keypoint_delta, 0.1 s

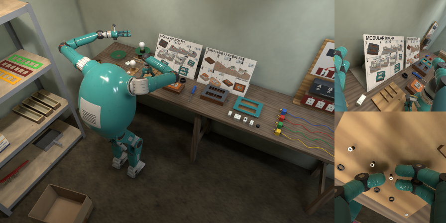R -171 1327 1602, 0 100 1, 97 0 25, 12, tips 0 -15 129, 12 14 130, -12 14 130. L -320 1008 1815, 98 7 16, 18 -35 -92, 126, tips 0 75 145, 12 -74 147, -12 -74 147. Base. Camera 2171, 0 73 68, 100 0 0

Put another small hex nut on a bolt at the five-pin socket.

R500504500504499501495499499t500500500i500500500m500500500 L500500500t500500501i500500500m500500500 B500500500
